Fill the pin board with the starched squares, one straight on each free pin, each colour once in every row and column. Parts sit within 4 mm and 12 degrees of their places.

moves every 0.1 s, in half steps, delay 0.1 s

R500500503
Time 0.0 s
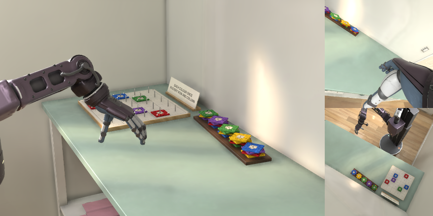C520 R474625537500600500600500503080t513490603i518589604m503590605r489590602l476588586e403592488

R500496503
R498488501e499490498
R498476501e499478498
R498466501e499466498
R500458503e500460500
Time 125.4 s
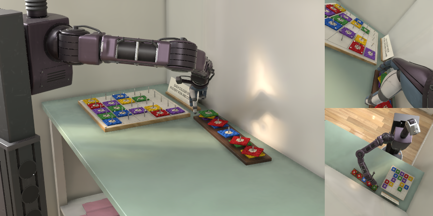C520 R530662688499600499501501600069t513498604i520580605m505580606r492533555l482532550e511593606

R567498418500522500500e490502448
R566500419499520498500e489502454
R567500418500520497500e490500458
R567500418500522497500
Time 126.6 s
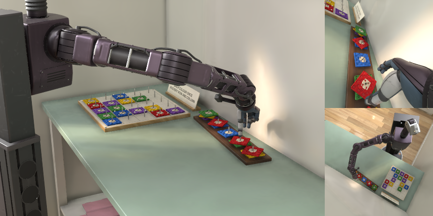C520 R567666644500600500540500592069t513498604i520580605m505580606r492533555l482532550e507597591

R500502497
hold
hold
R497512502
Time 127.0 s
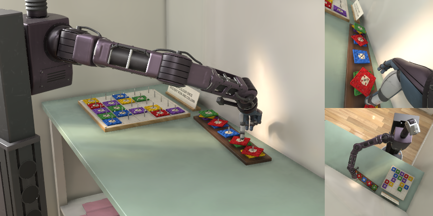C520 R567667643500600500540500592069t513498604i520580605m505580606r492533555l482532550e507597591

R495526503500498500500
R495532503
R497528502
R498520501
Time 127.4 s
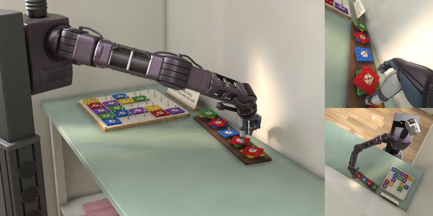C520 R567673643500600500539500592069t513498604i520580605m505580606r492533555l482532550e507601593

R498512501
hold
hold
hold
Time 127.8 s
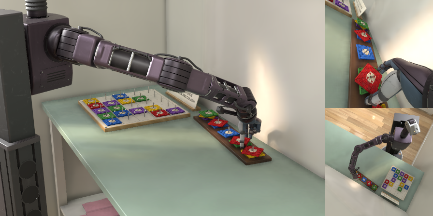C520 R567674644500600500539500592067t513499604i520579605m505580606r492533555l482532550e507602594

Rt500505500i500495500m500496500
hold
Rt500505500i500495500m500496500
Rt499505500i500495500m500496500
Rt499505500i500495500m500495500
Rt500505500i500495500m500495500
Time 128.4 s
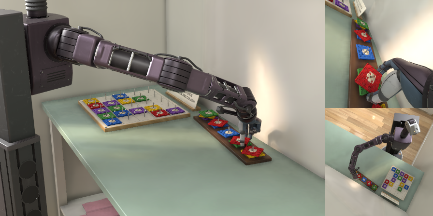C520 R567674644500600500539500592056t512505604i520573605m505574606r492533555l482532550e507602594

Rt500501500i500499500m500500499
Rt500506500i500497500m500498499l500500499
Rt500507500r500500498l501500498
Ri500496500m500497500
Rm500496500r500500497l501500498
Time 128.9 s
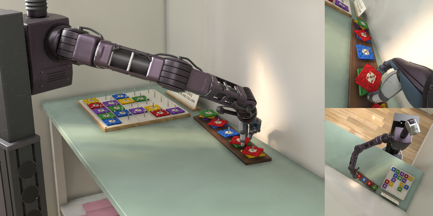C520 R567674644500600500539500592055t512506604i520573605m505574605r492533553l483533548e507602594

Rl500500498
Rr500500498l500500498
R497496500m500497500
R497490500
R497482500r499501499l500501499
R496476501
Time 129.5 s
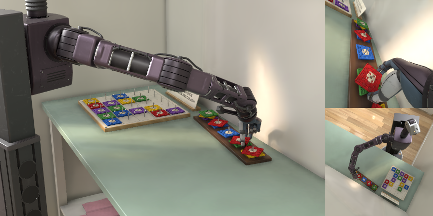C520 R567673643500600500539500592055t512506604i520573605m505574605r492533551l482533546e507601593

R497470502
R498464501e503478493
R490466507500498500500t501506500r500501499l500501499
R475472523500494500500
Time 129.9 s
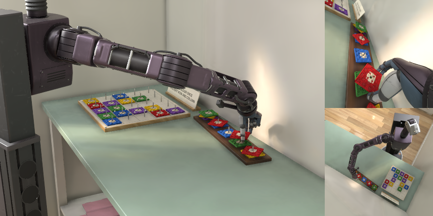C520 R567667644500600500539500592055t512506604i520573605m505574605r491534550l482534546e507597591

R457478540500490500500
R441480559498486501500
R429484570498484501500
R422490577501482502500
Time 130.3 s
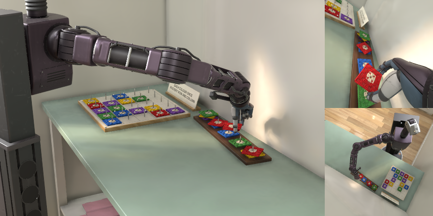C520 R558663653500600500531500595055t513506604i520573605m505574605r492535549l482535545e507594590

R417496580501480502500e507490517
R416498582501480502500e511490529
R416498582501480502500e512492538
R416498582501480502500
